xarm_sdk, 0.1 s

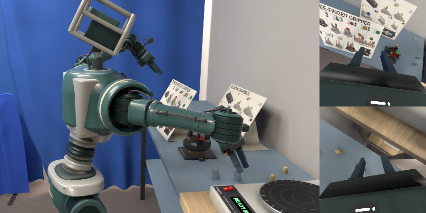R 460 -334 89, 21 -47 -86, -91 -41 1, 45. L 442 279 366, 70 -13 -70, -17 -99 1, 50. Base. Camera -377 -1155 580, 49 84 -23, 87 -50 3
right.set_servo_cartesian([459.7, -334.3, 89.5, 179.6, -31.1, -65.8])
right.set_gripper_position(349)
left.set_servo_cartesian([441.9, 279.4, 366.0, 179.0, -45.4, -8.8])
left.set_gripper_position(383)
base.move(0.0, 0.0, 0.0)

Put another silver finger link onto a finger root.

right.set_servo_cartesian([460.8, -325.9, 90.3, 179.4, -32.6, -55.7])
left.set_servo_cartesian([441.7, 279.3, 366.0, 179.0, -45.4, -8.8])
